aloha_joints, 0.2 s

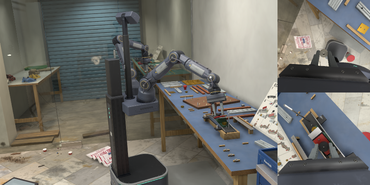R joints 51 37 -20 60 -16 48 85, 275 -797 953, -11 -41 -91, -65 72 -24, 34. L joints -10 -9 -30 110 -25 71 0, 300 393 1074, 1 1 -100, 24 -97 0, 26. Torso joints 533. Base. Camera -734 -2073 1499, 35 91 -24, 93 -37 -6
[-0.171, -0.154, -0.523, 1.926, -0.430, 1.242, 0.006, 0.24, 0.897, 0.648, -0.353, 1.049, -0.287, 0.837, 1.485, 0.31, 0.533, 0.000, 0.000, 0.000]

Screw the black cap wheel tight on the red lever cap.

[-0.172, -0.154, -0.523, 1.925, -0.430, 1.242, 0.006, 0.00, 0.842, 0.660, -0.458, 1.052, -0.192, 0.826, 1.950, 0.27, 0.533, 0.000, 0.000, 0.000]
